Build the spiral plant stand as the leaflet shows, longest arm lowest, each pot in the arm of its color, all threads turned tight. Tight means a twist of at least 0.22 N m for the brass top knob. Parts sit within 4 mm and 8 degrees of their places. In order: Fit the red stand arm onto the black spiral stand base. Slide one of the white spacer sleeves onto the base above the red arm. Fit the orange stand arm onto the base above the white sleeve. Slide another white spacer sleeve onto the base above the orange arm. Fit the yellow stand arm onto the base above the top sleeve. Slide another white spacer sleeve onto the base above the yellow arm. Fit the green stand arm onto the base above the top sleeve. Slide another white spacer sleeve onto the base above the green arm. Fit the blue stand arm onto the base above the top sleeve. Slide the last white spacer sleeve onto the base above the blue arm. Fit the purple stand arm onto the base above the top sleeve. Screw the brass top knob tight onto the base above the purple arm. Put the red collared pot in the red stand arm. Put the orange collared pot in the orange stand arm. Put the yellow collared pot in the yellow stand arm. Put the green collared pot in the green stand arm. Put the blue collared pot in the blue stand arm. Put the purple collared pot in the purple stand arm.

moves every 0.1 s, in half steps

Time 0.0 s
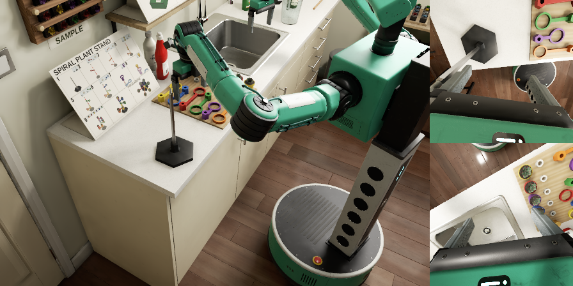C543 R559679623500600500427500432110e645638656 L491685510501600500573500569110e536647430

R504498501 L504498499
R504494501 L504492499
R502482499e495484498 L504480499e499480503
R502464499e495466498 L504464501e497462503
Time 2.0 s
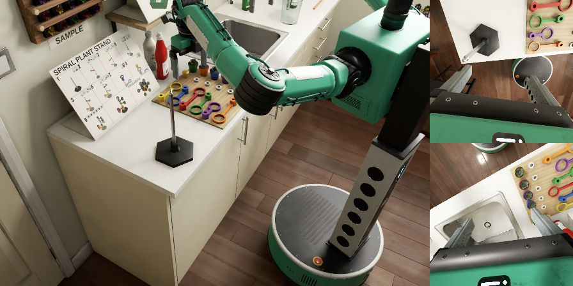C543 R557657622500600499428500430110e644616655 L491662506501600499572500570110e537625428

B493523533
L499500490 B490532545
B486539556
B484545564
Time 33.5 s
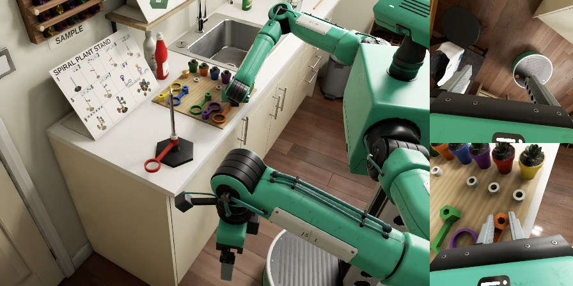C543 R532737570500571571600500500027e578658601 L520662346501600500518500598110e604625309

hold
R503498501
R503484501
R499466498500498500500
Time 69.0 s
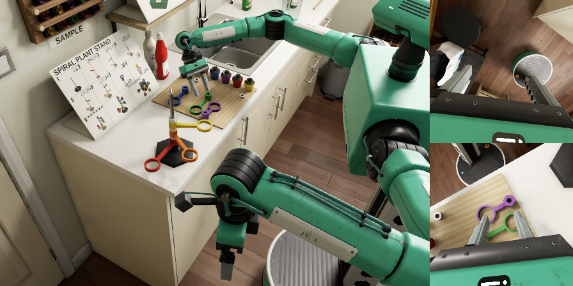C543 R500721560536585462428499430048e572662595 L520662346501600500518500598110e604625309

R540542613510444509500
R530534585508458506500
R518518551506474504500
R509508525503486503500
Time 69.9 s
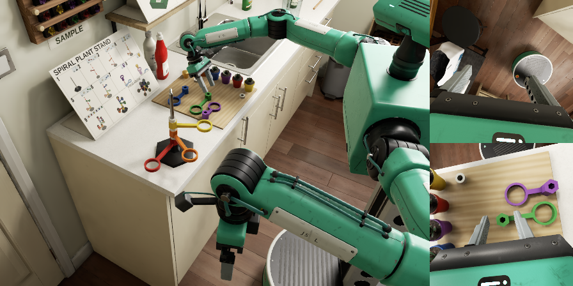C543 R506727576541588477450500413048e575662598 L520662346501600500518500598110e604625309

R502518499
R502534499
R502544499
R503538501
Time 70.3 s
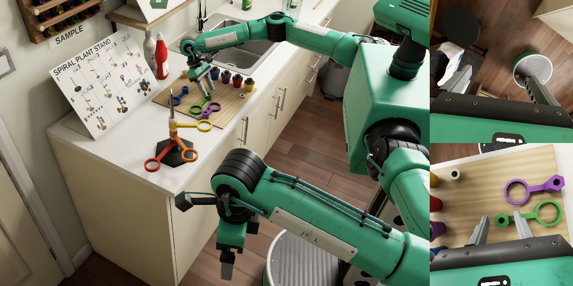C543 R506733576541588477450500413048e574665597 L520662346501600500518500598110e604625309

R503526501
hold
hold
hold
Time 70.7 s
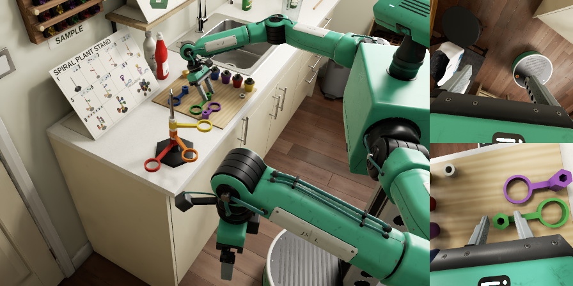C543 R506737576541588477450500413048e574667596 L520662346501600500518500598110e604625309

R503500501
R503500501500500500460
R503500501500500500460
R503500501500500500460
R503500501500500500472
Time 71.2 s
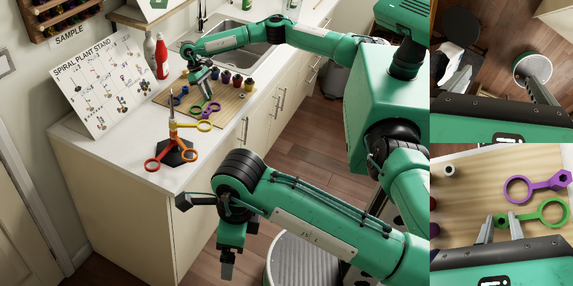C543 R506737576541588476450500413027e574667596 L520662346501600500518500598110e604625309

R502498499500502500500
R499486492500512500500
R495468480500528500500
R489440462500552500500
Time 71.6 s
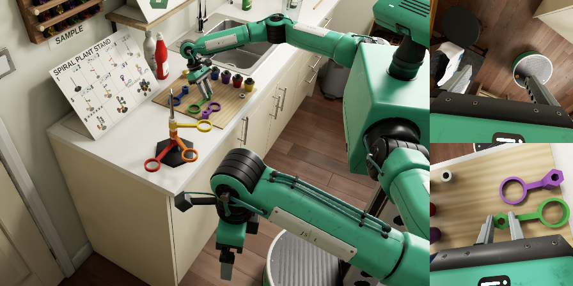C543 R505735574539588473442501419027e575666597 L520662346501600500518500598110e604625309

R481414445500574500500e524468526
R475396435499590503500e535456534
R474388431498598501500e538454535
R471384430498598501500e535452528
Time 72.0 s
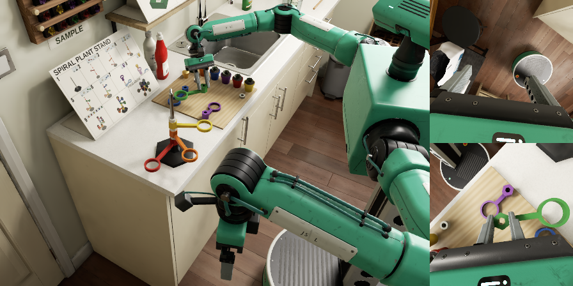C543 R499715561516589456406500467027e582658604 L520662346501600500518500598110e604625309

R471386430498598501500e528448520
R469386430498596501500
R470388432498592501500
R472390433498588501500
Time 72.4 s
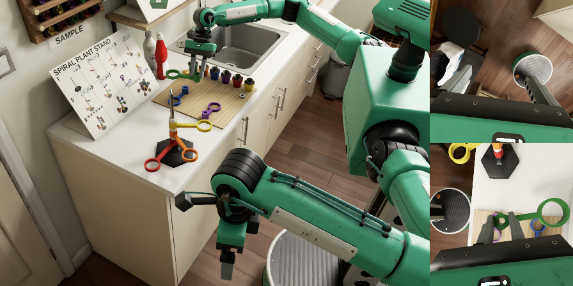C543 R493694548488589455404500527027e587646607 L520662346501600500518500598110e604626310

R472390433498584501500
R473394429500578500500
R472398425500574500500e465408442
R471410419500574500500
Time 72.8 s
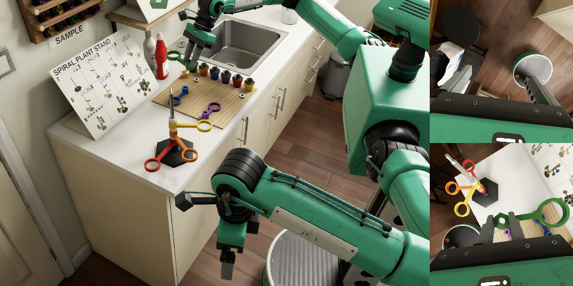C543 R486669531462589473441500580027e583628599 L520662346501600500518500598110e604625309

R468424409498578501500
R467454399500588500500
R465478394500596500500
R468504397500596500500
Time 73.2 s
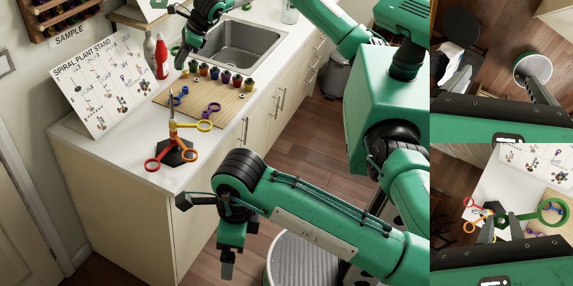C543 R478659510454589500499500600027e570611575 L520662346501600500518500598110e604625309

R474520409499588503500e441470345
R484522438499564503500e458488381
R494512464499540503500
R500506487498518501500
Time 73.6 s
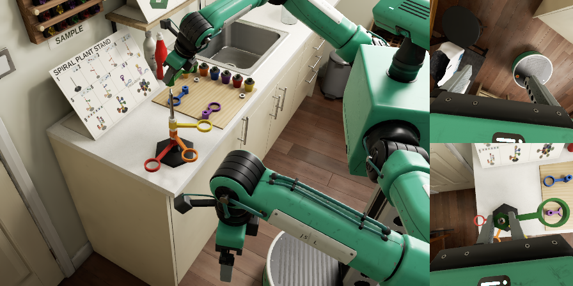C543 R473662496458588521544500590027e561607551 L520663345501600500518500598110e604625309

R502502499500506500500
hold
hold
R504502499501500504500
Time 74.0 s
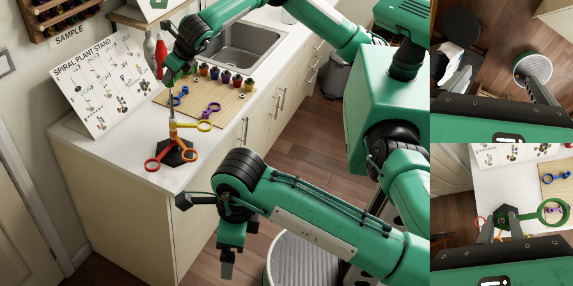C543 R473663495459588523549500587027e561607549 L520662346501600500518500598110e604625309

R506506500503500508500
R505506502
R505506502
R503510503
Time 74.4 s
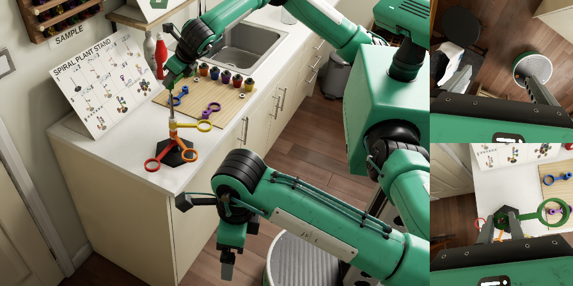C543 R473665494456587524549500587027e561607549 L520662346501600500518500598110e604625309

R503516503
R503526501
R503538501
R503554501
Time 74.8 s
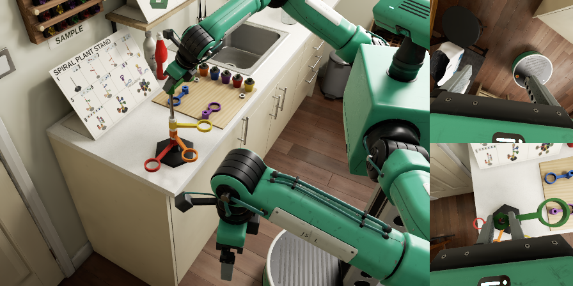C543 R473670494456587524549500587027e559609549 L520662346501600500518500598110e604625309

R503566503
R502584499
R502600499
R502592499
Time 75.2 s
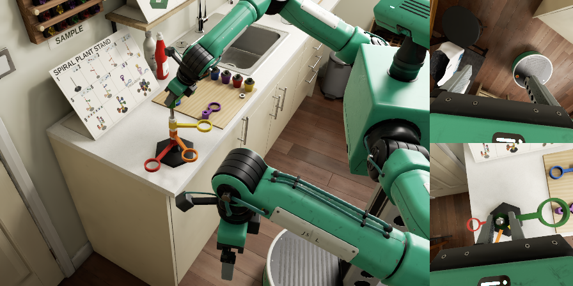C543 R473684495456587524549500587027e556616550 L520662346501600500518500598110e604625309

R504560499e487524492
R504536499
R504524499
hold
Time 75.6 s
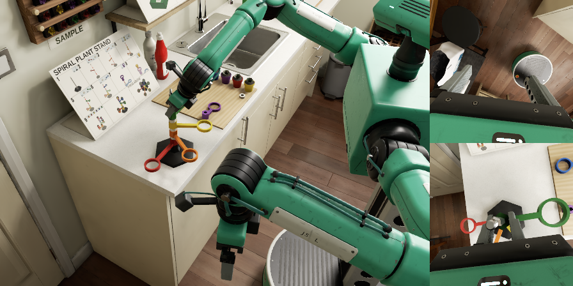C543 R473696495456586524549500587027e554619549 L520662346501600500518500598110e604625309

R504504499
hold
hold
R503498501
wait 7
R503498503500500500516
hold
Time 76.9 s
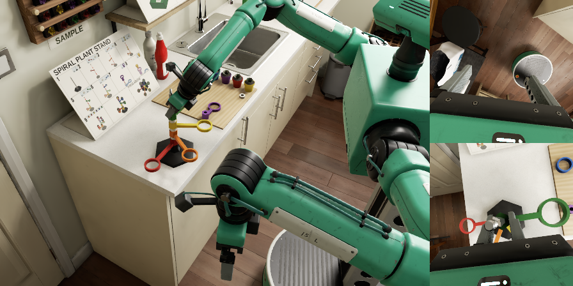C543 R473697495456587524549500587028e554620550 L520662346501600500518500598110e604625309

hold
hold
R504496501
R511486496
R524472489
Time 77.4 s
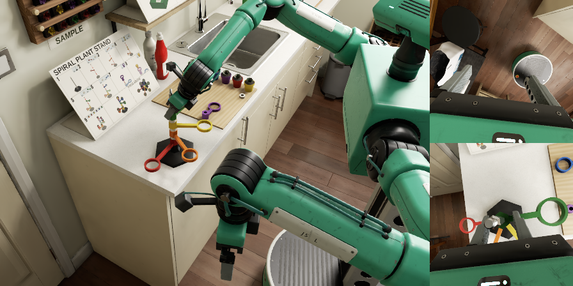C543 R474696494456587524549500587043e554619550 L520662346501600500518500598110e604625309

R543450485
R562436489500504500500
R573442508501510502500
R575466533501518502500
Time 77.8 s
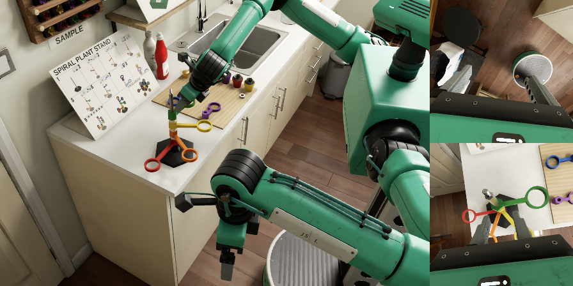C543 R485685492456586526551500586043e559610552 L520662346501600500518500598110e604625309

R571500564500524500500
R565528589500530500500e526488550
R563546605502534499500
R561552608503534501500
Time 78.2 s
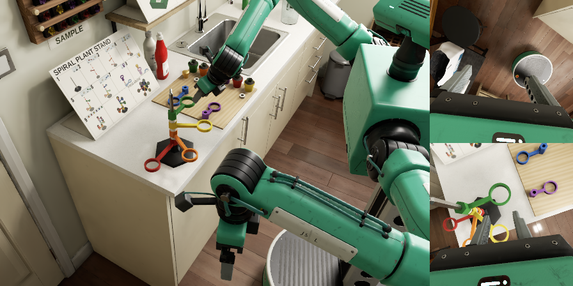C543 R499689509462586535568500574043e566607563 L520662346501600500518500598110e604625309

R561554606503534501500
R561554606502534499500e522516558
R559556608502534499500e523522560
R559556607503532501500e522550575
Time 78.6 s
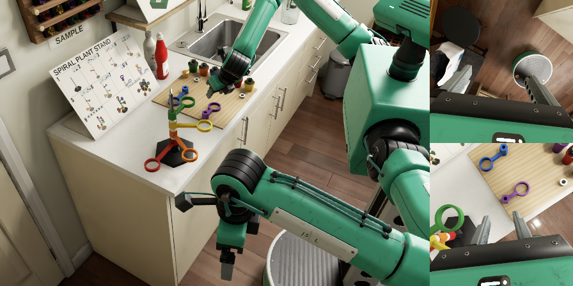C543 R511701531471585544584500555043e571610576 L520662346501600500518500598110e604625309

R561556606503534501500e527570588
R561554606501534502500e534582592
R561554606503534501500e542584589
R561556606502534499500e550576582
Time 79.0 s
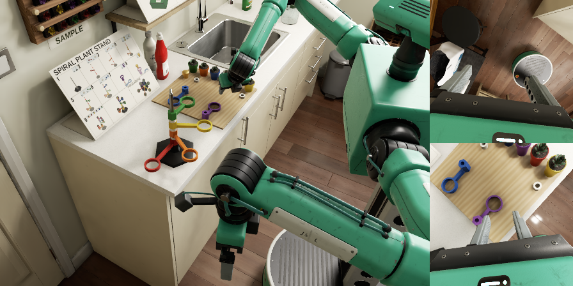C543 R524713553482584551595501533043e580626596 L520662346501600500518500598110e604625309

R560554604502532499500e558574575
R559552602503532501500
R557550595503530501500e559560553
R551544584502528499500e556556546
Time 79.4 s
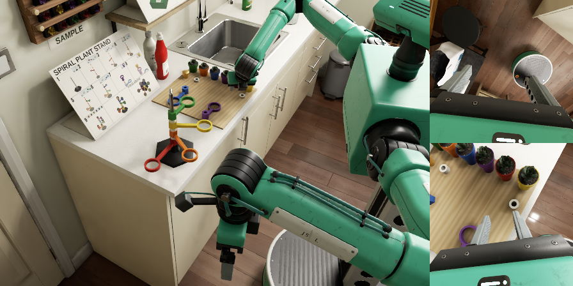C543 R537724574494583555599500510043e593640610 L520662346501600500518500598110e604625309

R536532561502520499500
R522520539502512499500
R510508518
hold
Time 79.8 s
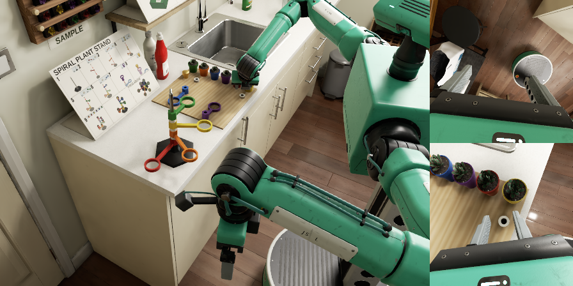C543 R542730583500583556600500500043e600645615 L520662346501600500518500598110e604625309

hold
hold
R502508499
R502520499
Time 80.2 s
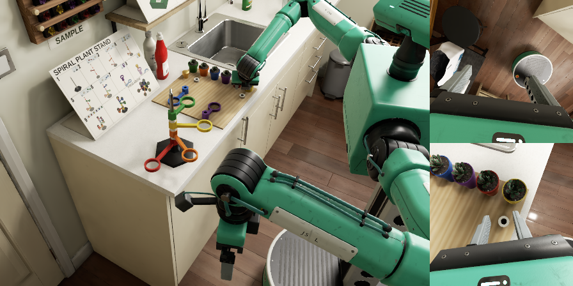C543 R542730583500583556600500500043e599646614 L520662346501600500518500598110e604625309

R503536501e494526500
R503544501e494542500
R503540501
R503526501
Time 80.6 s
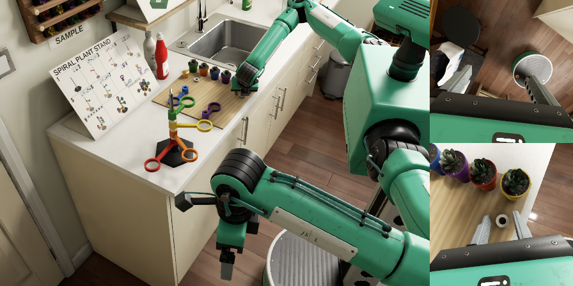C543 R542738583501583556600500500043e598652614 L520662346501600500518500598110e604625309

R503512501
hold
hold
R502498499500500500460
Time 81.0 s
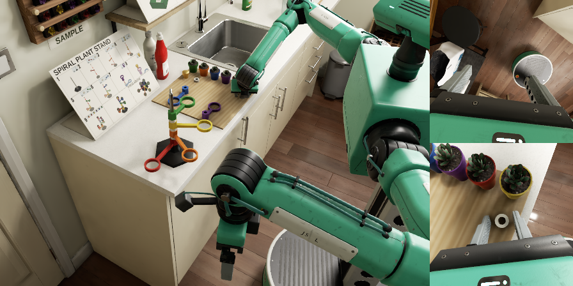C543 R542740583500583556600500500043e598653614 L520662346501600500518500598110e604625309

R503498501500500500460
R503500501500500500465
hold
R502496499
R502484499
